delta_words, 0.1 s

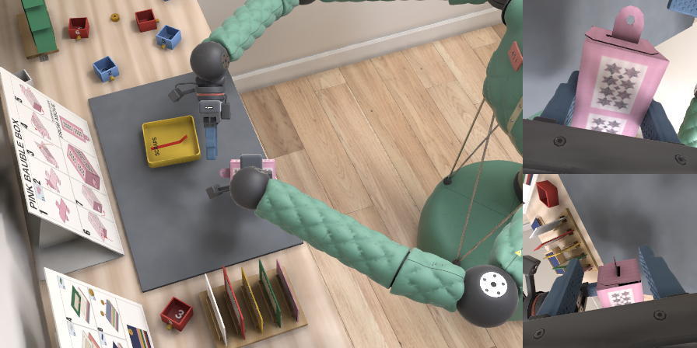R -134 1402 1077, 1 70 -71, -1 71 70, 60. L -42 1438 1046, -1 71 70, -1 -70 71, 56. Base. Camera 1534, -1 81 59, 100 1 0

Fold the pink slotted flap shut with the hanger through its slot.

R left 2 up 2 away 2 tipaway 0 L right 0 close 7
